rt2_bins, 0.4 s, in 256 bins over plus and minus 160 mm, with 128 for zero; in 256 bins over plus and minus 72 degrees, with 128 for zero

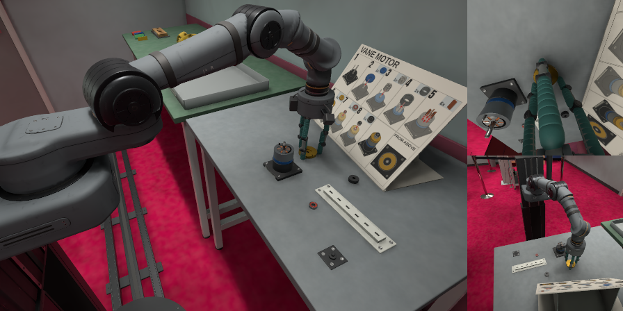R 710 70 15, 0 0 -100, 88 47 0, 57. Base. Camera 209 -477 535, 32 73 -60, 90 -43 -5

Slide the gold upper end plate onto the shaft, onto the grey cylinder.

0 128 128 130 128 128 128 162 128 128 128
